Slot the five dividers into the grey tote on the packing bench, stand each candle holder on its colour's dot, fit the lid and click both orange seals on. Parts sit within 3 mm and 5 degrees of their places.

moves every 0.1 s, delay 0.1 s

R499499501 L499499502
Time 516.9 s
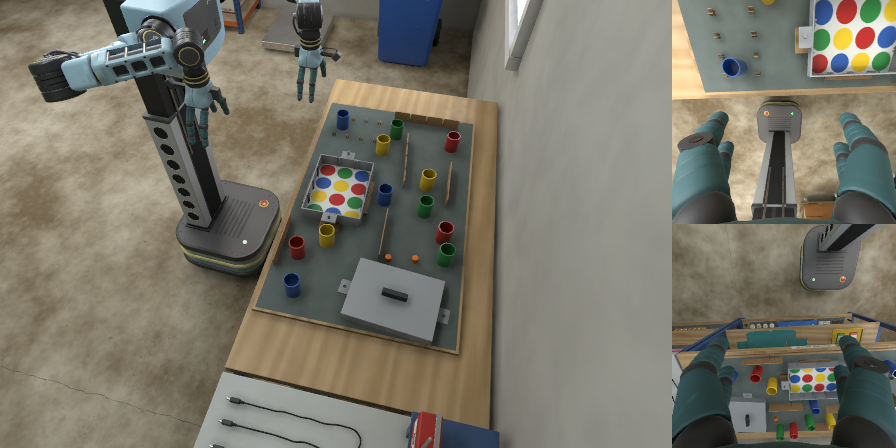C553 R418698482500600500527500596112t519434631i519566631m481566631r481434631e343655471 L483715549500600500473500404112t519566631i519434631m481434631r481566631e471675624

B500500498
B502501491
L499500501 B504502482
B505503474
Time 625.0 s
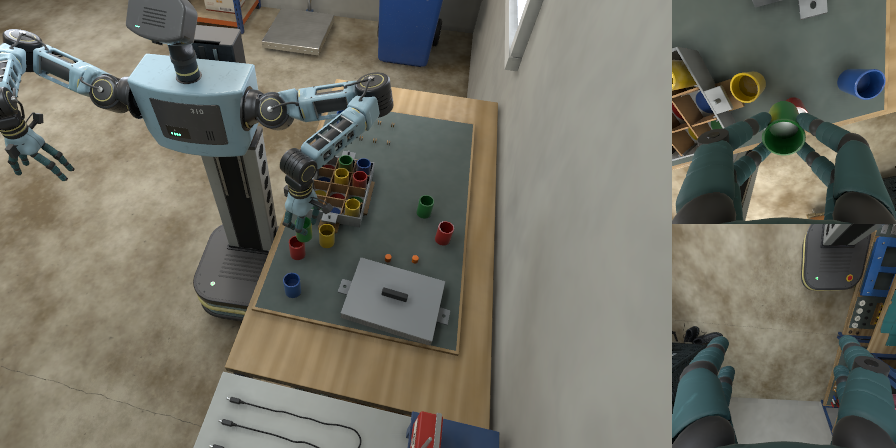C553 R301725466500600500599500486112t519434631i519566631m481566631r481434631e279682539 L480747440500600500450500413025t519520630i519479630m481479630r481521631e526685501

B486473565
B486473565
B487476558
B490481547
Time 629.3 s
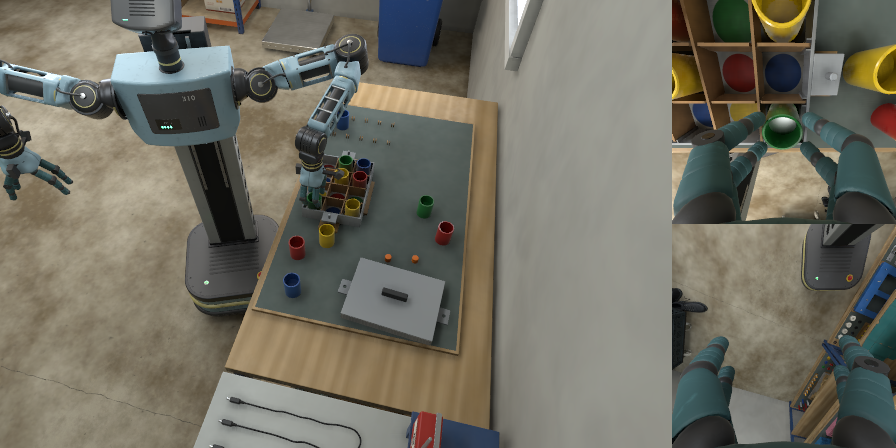C553 R306726450500600500599500515112t519434631i519566631m481566631r481434631e264682513 L485761475500600500477500403038t519527631i519473631m481473631r481527631e513687544

L491484444t500503500
L490491436500499500500
L489497434e490565426
L487499435
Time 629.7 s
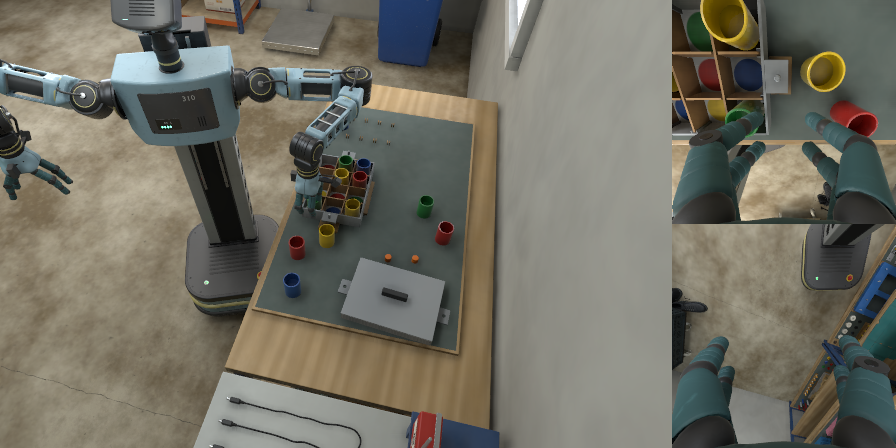C553 R306726450500600500599500515112t519434631i519566631m481566631r481434631e264682513 L482754456500600500477500403043t519530631i519470631m481471631r481529631e514712520

L486499435e477526431
L486499435e476507436
L488500434
L489500435
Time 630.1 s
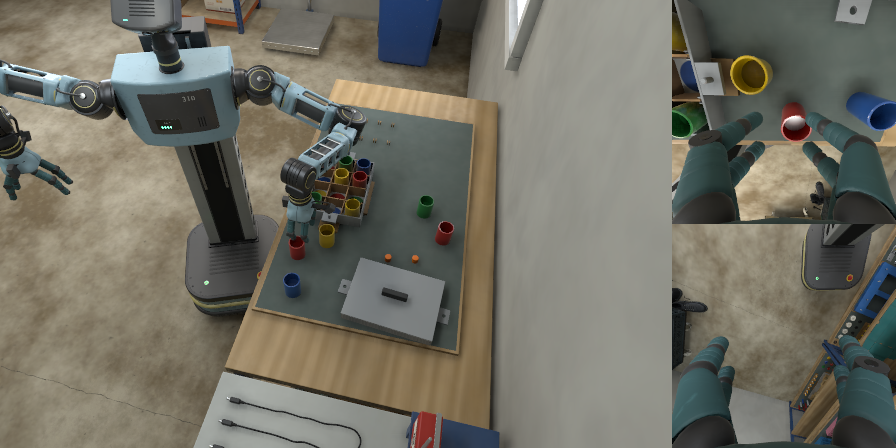C553 R306726450500600500599500515112t519434631i519566631m481566631r481434631e265682514 L478754436499600501477501403044t519530631i519470631m481471631r481529631e508719503

L489503436
L489505440
L492509453
L494511469
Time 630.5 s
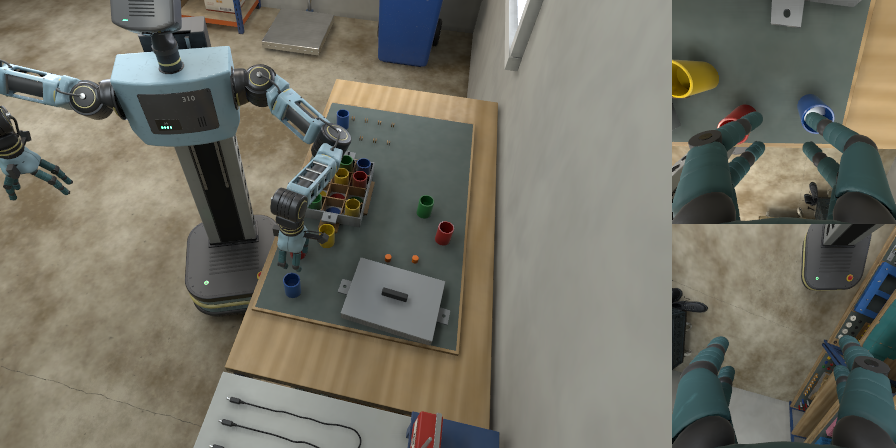C553 R306726450500600500599500515112t519434631i519566631m481566631r481434631e265682514 L474755413499600501477501403044t519530631i519470631m481470631r481530631e496718483

L497509484
hold
hold
hold
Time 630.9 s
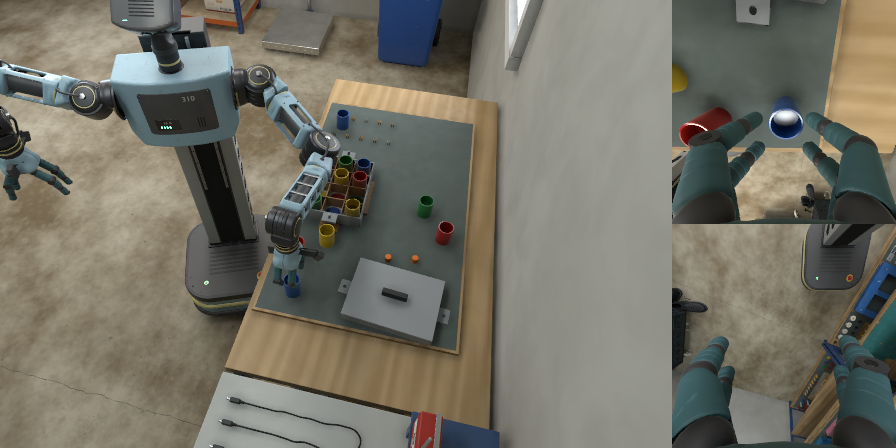C553 R306726450500600500599500515112t519434631i519566631m481566631r481434631e265682514 L472758404500600500477500403044t519530631i519470631m481470631r481530631e490717478

hold
hold
L500512500
L499522500t500495500i500505500m500505500r500495500
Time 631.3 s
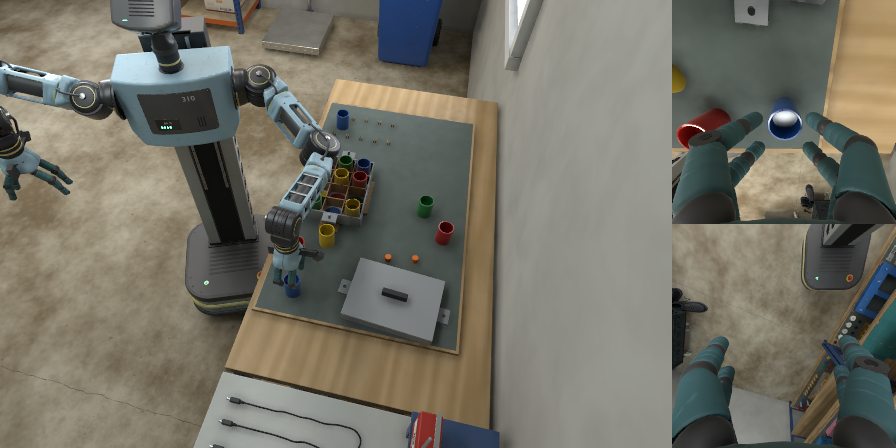C553 R306726450500600500599500515112t519434631i519566631m481566631r481434631e265682514 L472758404500600500477500403044t519530631i519470631m481470631r481530631e490717478

L499523500
L500514500t500495500i500505500r500495500
L500506501t500495500i500505500m500505500r500495500
Lt500495500i500505500m500505500r500495500
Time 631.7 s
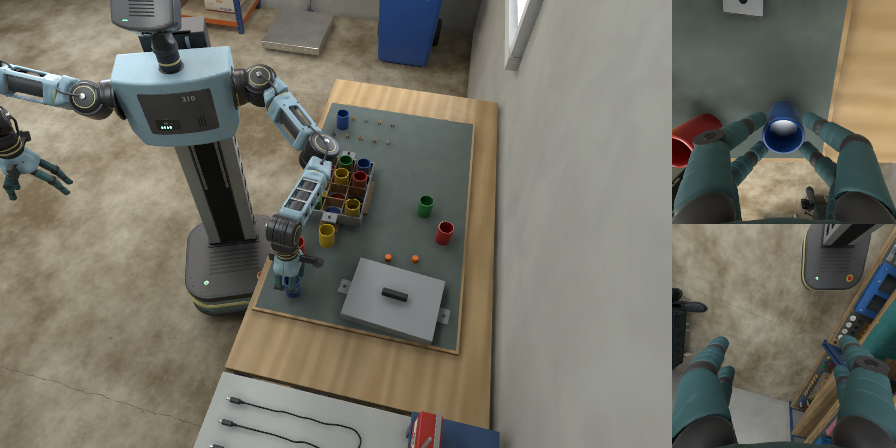C553 R306726450500600500599500515112t519434631i519566631m481566631r481434631e265682514 L472765404500600500477500403034t519525631i519475631m481475631r481525631e490720478

Lt500495500i500505500r500495500
Lt500500499i500500499m500499500r500495500
Lt500497499i500505499m500504499r500496499
Lt500493498i500512497m500511497r500490497
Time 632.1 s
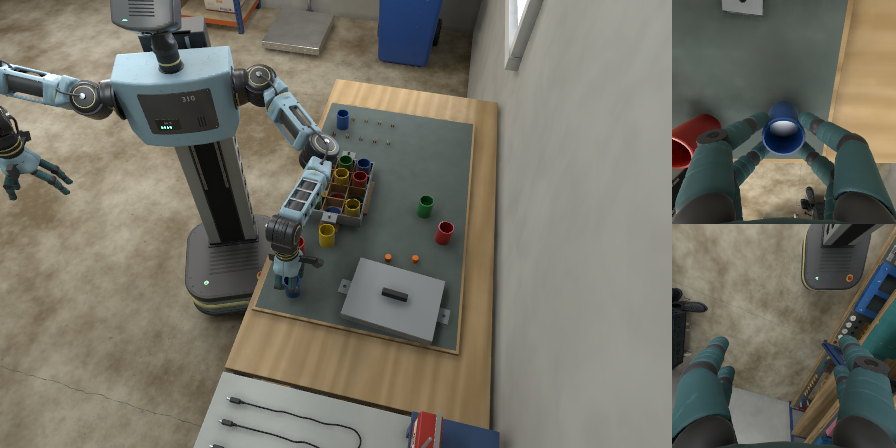C553 R306726450500600500599500515112t519434631i519566631m481566631r481434631e265682514 L472766404500600500477500403030t519522631i519476631m481476631r481521631e490720478

Lt500490497i500516495m500516495r500487495
L500498502t500493498i500512496m500512496r500490496
L501490502
L502480505m500510497
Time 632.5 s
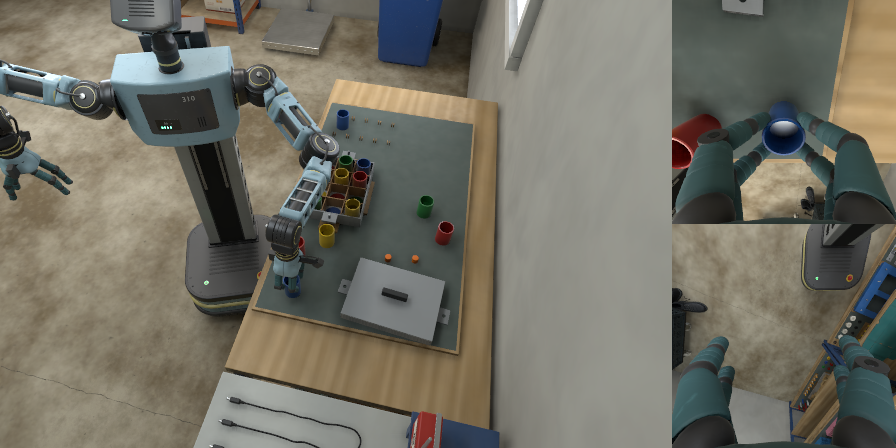C553 R306726450500600500599500515112t519434631i519566631m481566631r481434631e265682514 L472765404501600500477500403026t519521631i519479631m481479631r481520631e490720478

L505467514
L509460526
L515461538t499492498i500513496m500512496r500488496e529484525
L519468547t499491498i500514496m500513496r500486496e535480535
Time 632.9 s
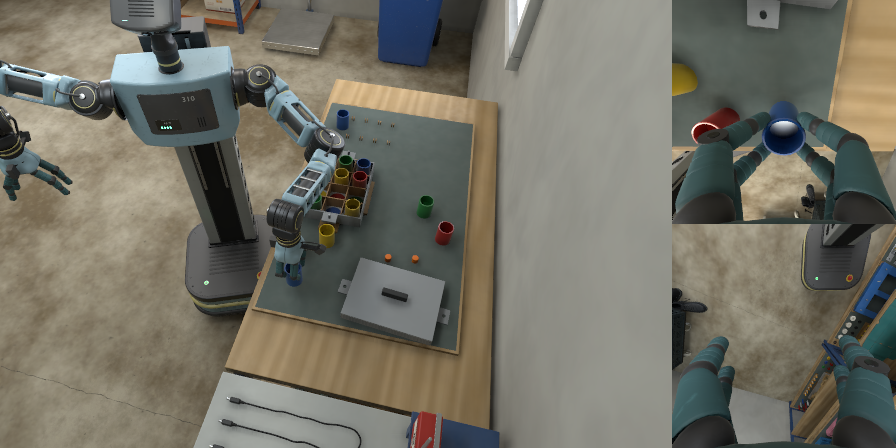C553 R306726450500600500599500515112t519434631i519566631m481566631r481434631e265682514 L474753411501600499477499403026t519521631i519479631m481479631r481520630e496716483

L522478554t499490497i500516495m500515495r500485495e536482543
L522486557t500490497e533485548
L522492559
L522496559502500501500
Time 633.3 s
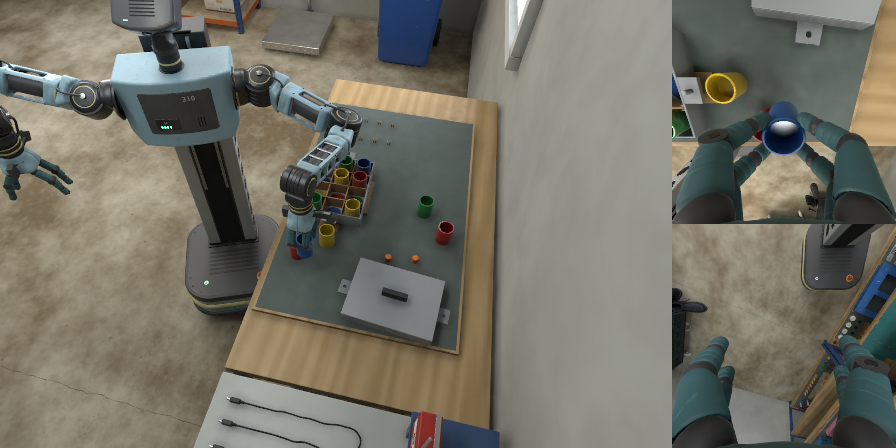C553 R306726450500600500599500515112t519434631i519566631m481566631r481434631e265682514 L482747430501600498477499403026t519520631i519479631m481479630r481520630e509710500

L523498559
L523499559
L523499559
L523499559
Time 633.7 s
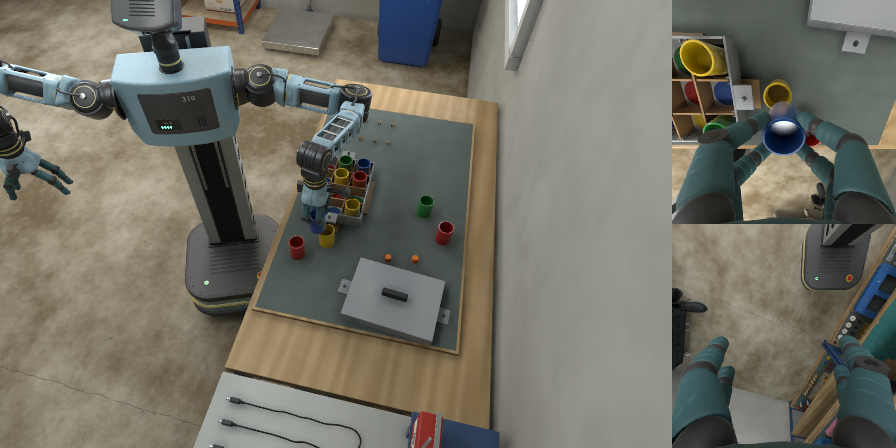C553 R306726450500600500599500515112t519434631i519566631m481566631r481434631e265682514 L489747447500600499477499403025t519520631i519479631m481479630r481520630e514707516

L522499557
L520499554
L516499543
L511499531
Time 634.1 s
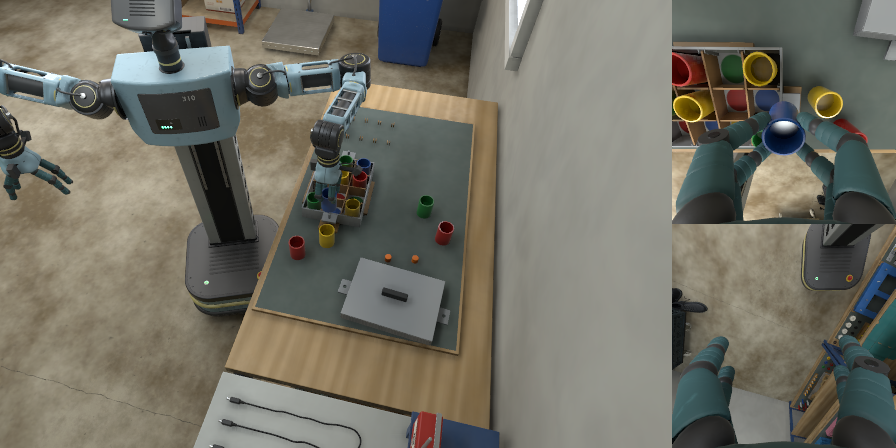C553 R306725450500600500599500515112t519434631i519566631m481566631r481434631e264682513 L497747466500600499477500403025t519520631i519479631m481479630r481520630e515697539

L506499518
hold
hold
hold
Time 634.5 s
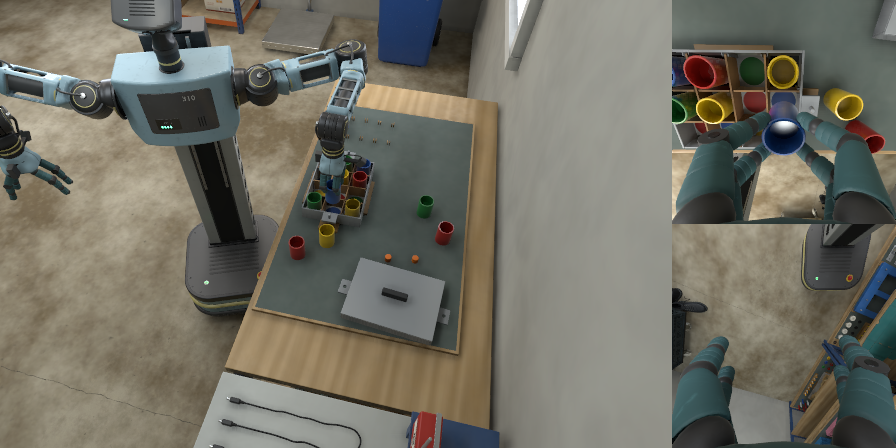C553 R306726450500600500599500515112t519434631i519566631m481566631r481434631e264682513 L499746472500600500477500403025t519520631i519479631m481479630r481520630e513692548

L501510501
L501521502
L501531502
L500536502
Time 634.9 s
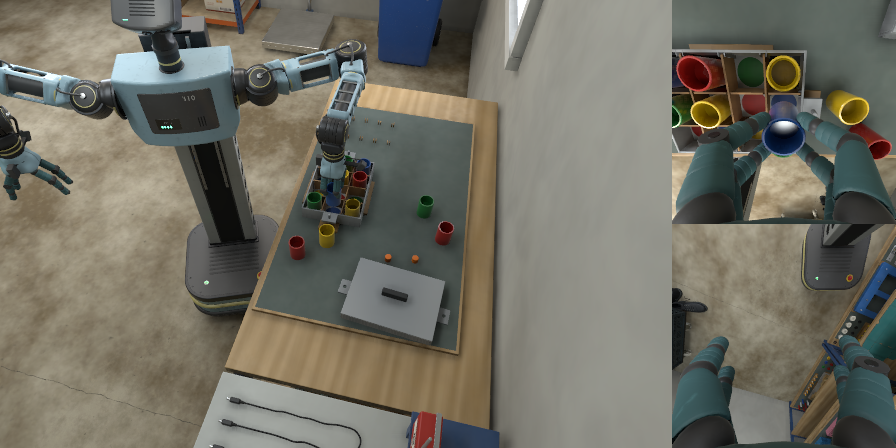C553 R306726450500600500599500515112t519434631i519566631m481566631r481434631e264682513 L500753473500600500477500403025t519520631i519479631m481479630r481520631e513692547

L500534501
L500529501
L499519501
L499511501t499493497i500512496m500511496r500489496
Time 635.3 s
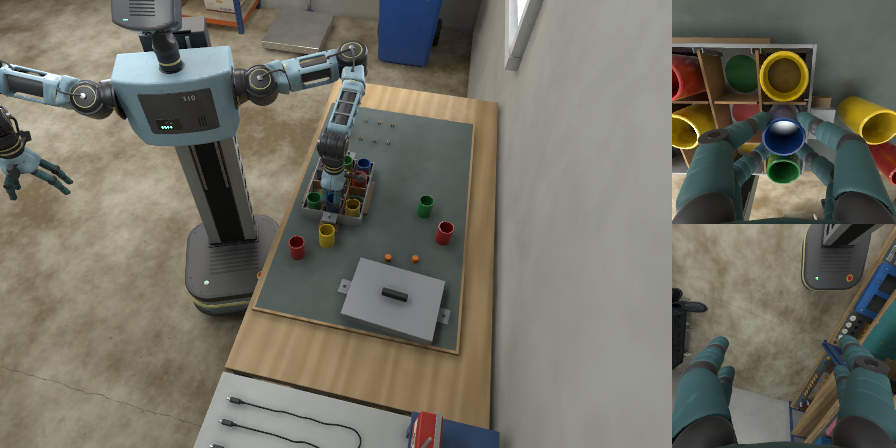C553 R306726450500600500599500515112t519434631i519566631m481566631r481434631e264682513 L500763473500600501477501403025t519520631i519479631m481479630r481520631e513693546

Lt500498499i500504499m500504499r500496499
L500500501t500501500i500499500m500499500r500501500
L500499501t500503500i500497500m500497500r500503500
Lt500505500i500495500m500495500r500505500
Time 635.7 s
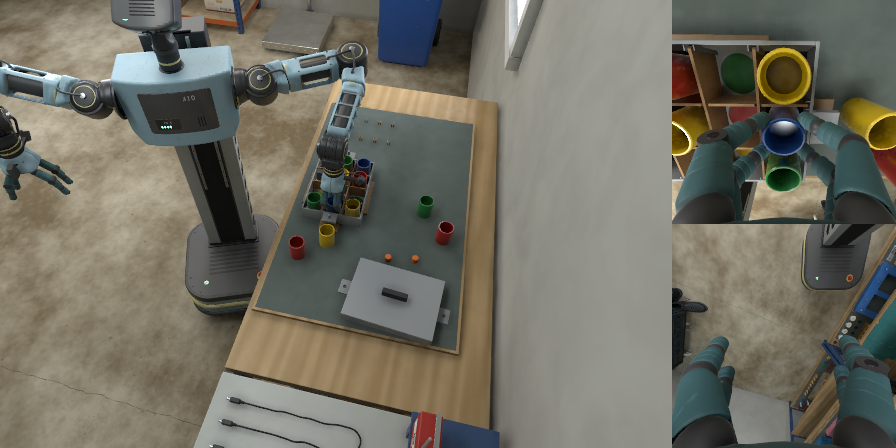C553 R306726450500600500599500515112t519434631i519566631m481566631r481434631e264682513 L500765473500600500477500403028t519522631i519477631m481478631r481522631e513693546

hold
hold
Lr500502500
L499498500t500501500m500499500
L498489499
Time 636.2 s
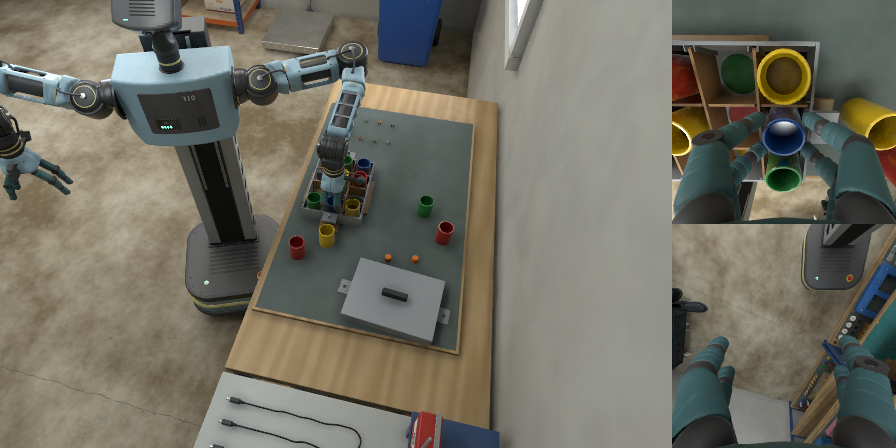C553 R306726450500600500599500515112t519434631i519566631m481566631r481434631e264682513 L500765473500600500477500403037t519526630i519473631m481474631r481526631e513693546

L496480495r500501500
L488471483
L479469470t499503500i500497500m500497500r500503500
L470475458
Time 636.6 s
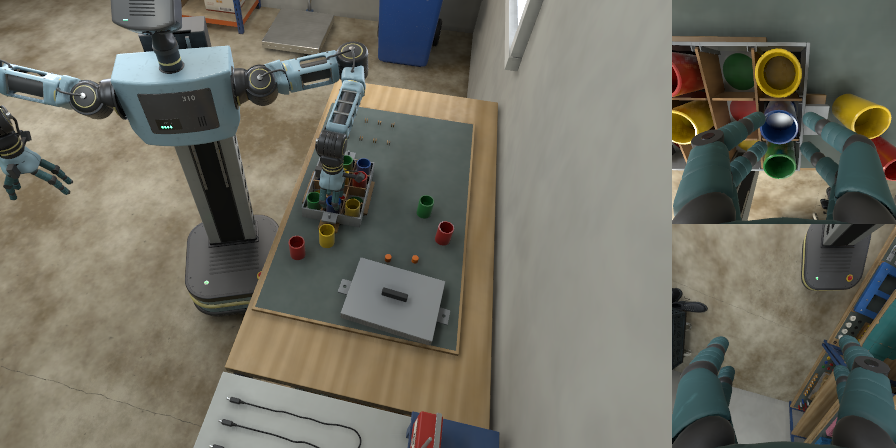C553 R306725450500600500599500515112t519434631i519566631m481566631r481434631e264682513 L497757469500600500477500403038t519527630i519473631m481473631r481527631e515696541

L466484451
L464493448
L463499448499500500500
L464505450
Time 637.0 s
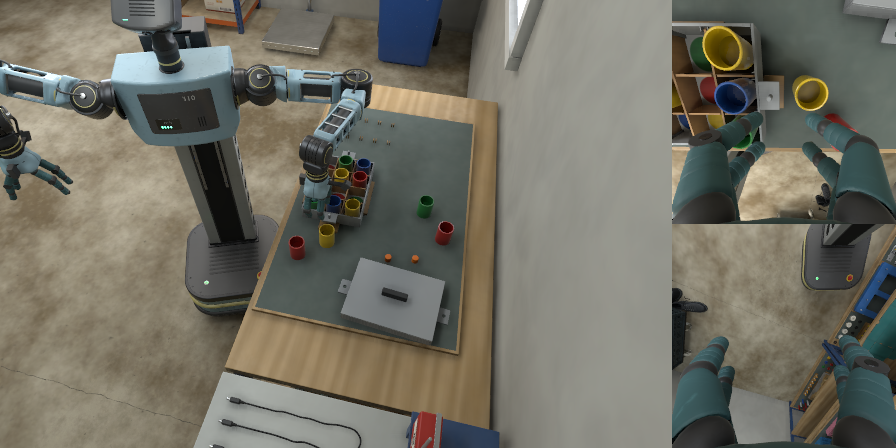C553 R306726450500600500599500515112t519434631i519566631m481566631r481434631e264682513 L486752452500600501477501403043t518530630i519470631m481471631r481529631e515708519

L466509454e483521444
L474514465e485513459
L484516478
L493512490
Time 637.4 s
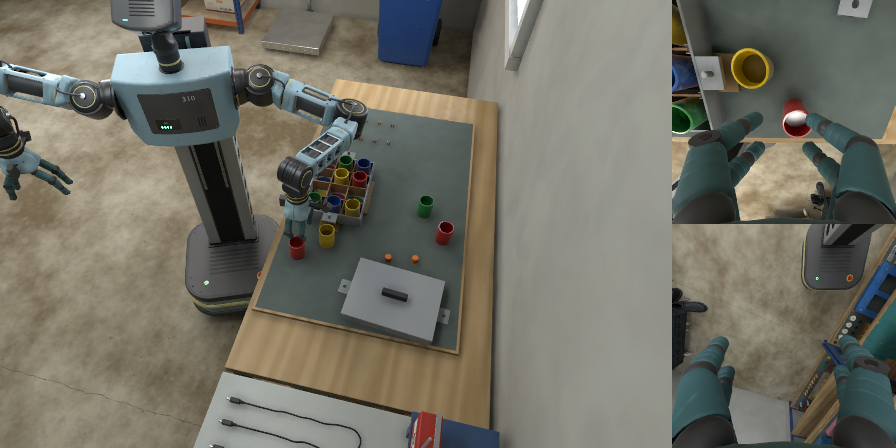C553 R306726450500600500599500515112t519434631i519566631m481566631r481434631e265682514 L476755438500600501477501403044t518530630i519470631m481471631r481529631e510713504

L498507498
hold
L500500501
hold
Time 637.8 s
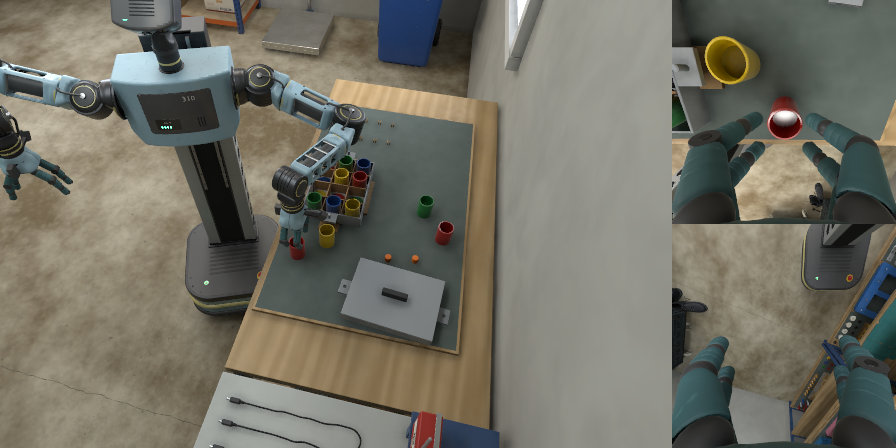C553 R306726450500600500599500515112t519434631i519566631m481566631r481434631e265682514 L474758435500600500477500403044t518530630i519470631m481471631r481529631e509714502

L500501500
L500512500
L499522500t500496500i500505500m500504500r500496500
L499522501
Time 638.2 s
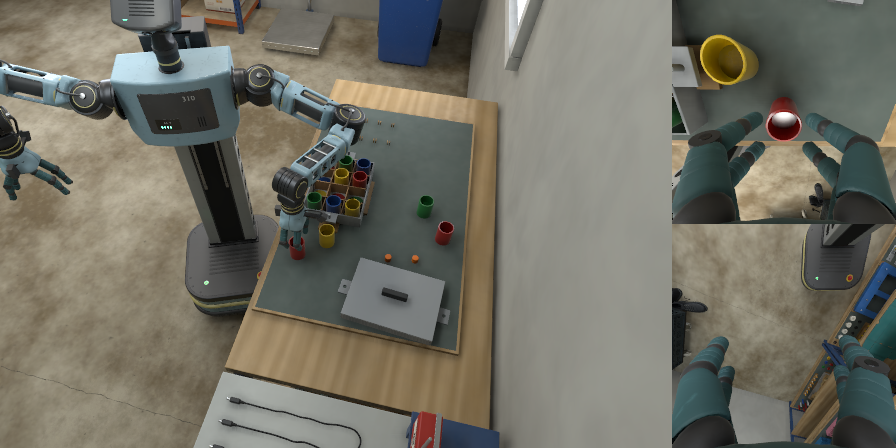C553 R306726450500600500599500515112t519434631i519566631m481566631r481434631e265682514 L473762435500600500477500403042t518529630i519471631m481471631r481529631e509715502

L499514501i500505500m500504500r500496500
L500506501t500496500i500505500m500504500r500496500
Li500505500m500504500r500496500
Lt500496500i500499500m500504500r500496500
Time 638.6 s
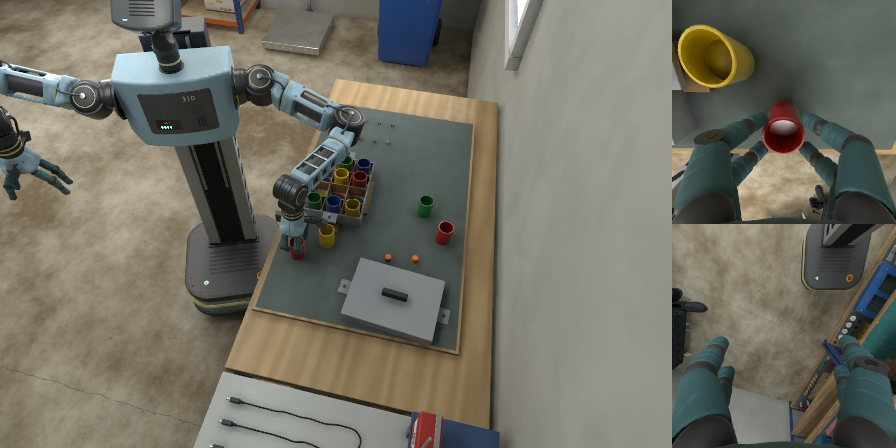C553 R306726450500600500599500515112t519434631i519566631m481566631r481434631e265682514 L473765435500600500477500403032t518524630i519476631m481476631r481524631e509716502

Lt500496501i500499500m500504501r500496501
Lt500501500m500504500r500501500
Lt500499500i500505499r500497499
Lt500495498i500512497m500510497r500491497
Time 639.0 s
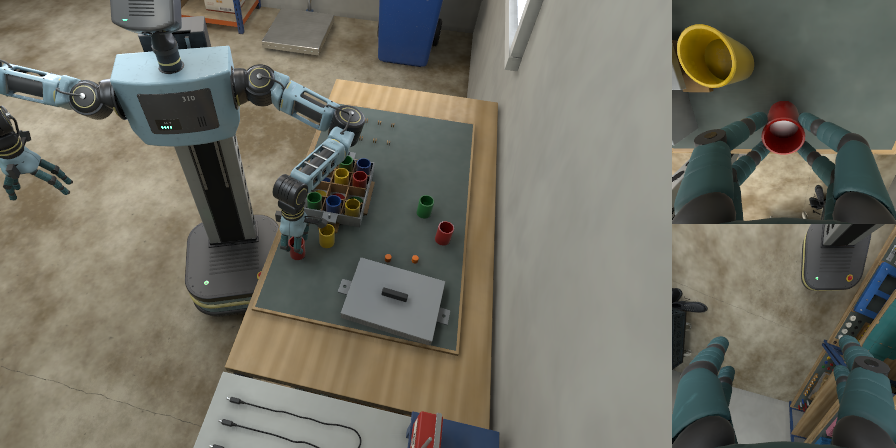C553 R306726450500600500599500515112t519434631i519566631m481566631r481434631e265682514 L473765435500600500477500403032t518523631i519475631m481478631r481523631e509716502

L500498501t500493498i500513496m500511496r500488496
L501490502t500493498i500511497r500489497
L502480504
L505466510t500493498r500489497
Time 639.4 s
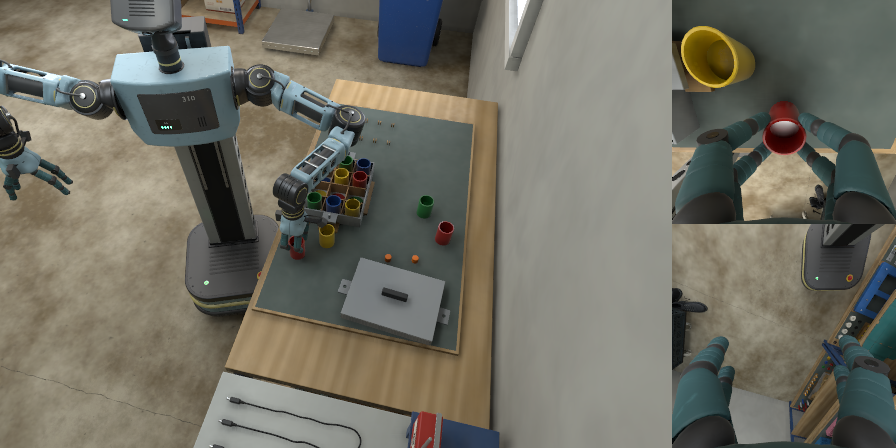C553 R306726450500600500599500515112t519434631i519566631m481566631r481434631e265682514 L473764435500600500477500403027t518522630i519479630m481480631r481521631e509716503

L510457519m500510497
L516457530t500492498i500512497m500512496r500487496
L521463540t500491497i500514495m500513495r500486495
L526473548m500514495
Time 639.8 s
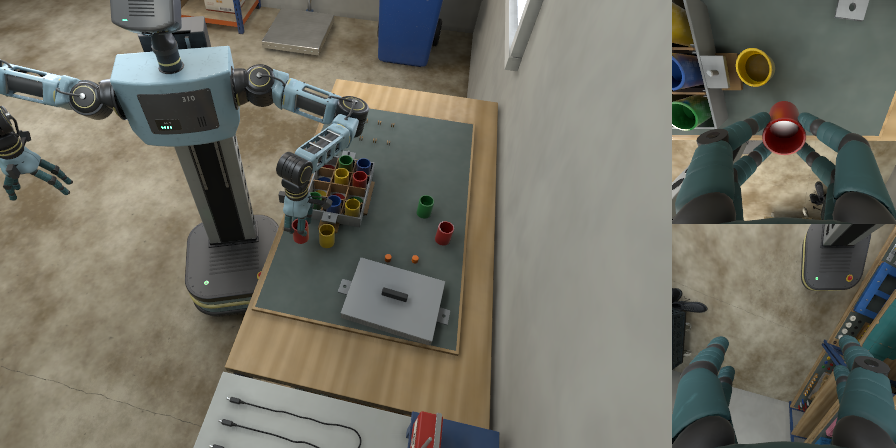C553 R306726450500600500599500515112t519434631i519566631m481566631r481434631e265682514 L477750442500600499477499403027t519521630i519479631m481480631r481521630e512711507

L528482552r500486495
L529491554
L529496555
L530499555
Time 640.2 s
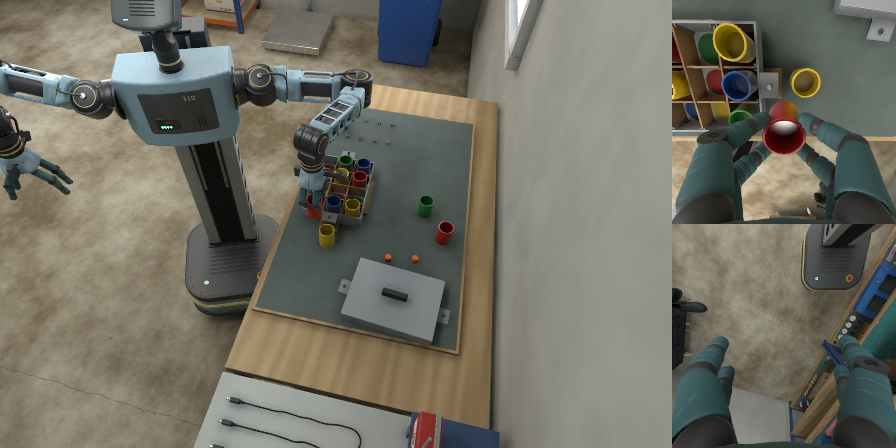C553 R306726450500600500599500515112t519434631i519566631m481566631r481434631e265682514 L487745459500600499477499403026t519521630i519479630m481480630r481520630e516703527

L529500555
L528501553e478473563
L526502550e474477555
L521503539e477484543
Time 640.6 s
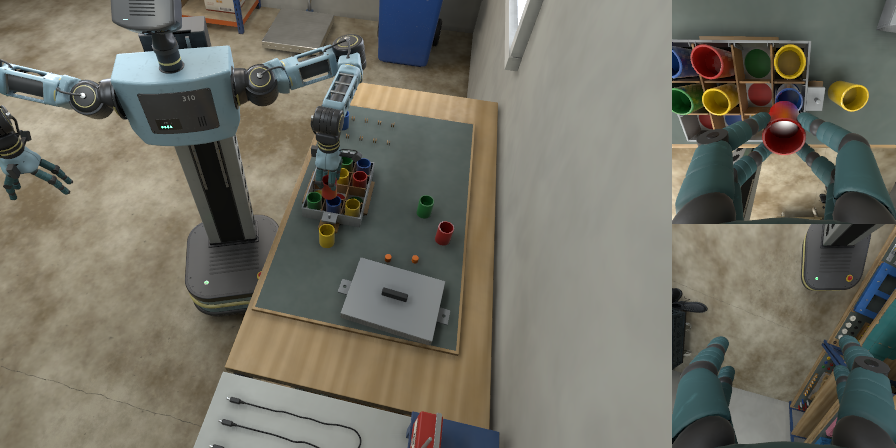C553 R306726450500600500599500515112t519434631i519566631m481566631r481434631e264682513 L498745478500600499477499403026t519521630i519479630m481480630r481520630e511690551

L515504528e483490528
L508503515
hold
L501500502
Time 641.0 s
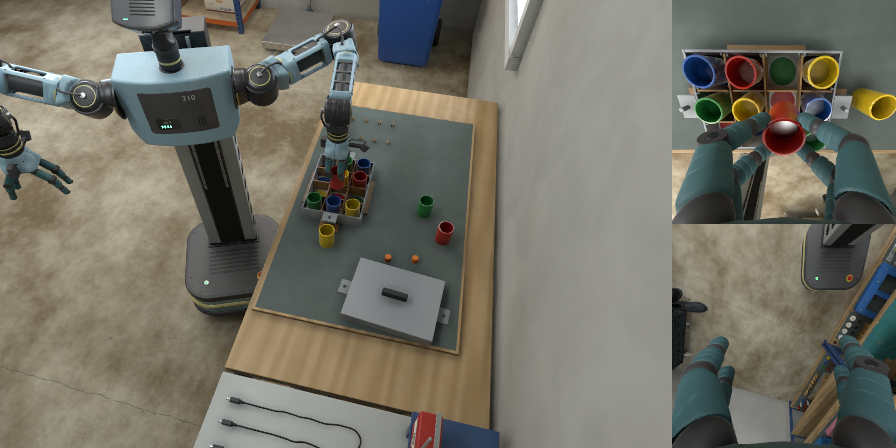C553 R306725450500600500599500515112t519434631i519566631m481566631r481434631e264682513 L503746487500600499477499403026t519521630i519479630m481480630r481520630e505686563

L500499501
hold
L499501501
L500510501
L500520501
